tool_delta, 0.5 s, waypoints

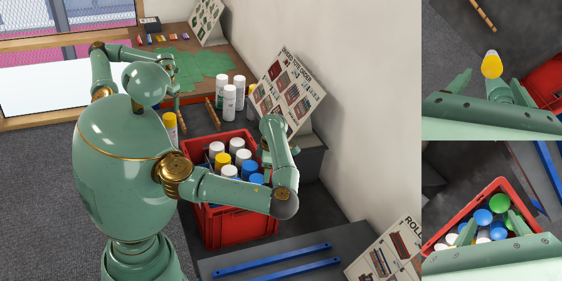R 208 974 995, 0 100 0, -18 0 -98, 69. L -183 1001 1453, 0 100 1, 77 0 -63, 85. Base. Camera 1264, 0 64 77, 100 -1 0

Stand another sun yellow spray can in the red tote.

R466463504501500529503 L500500500 B500500500
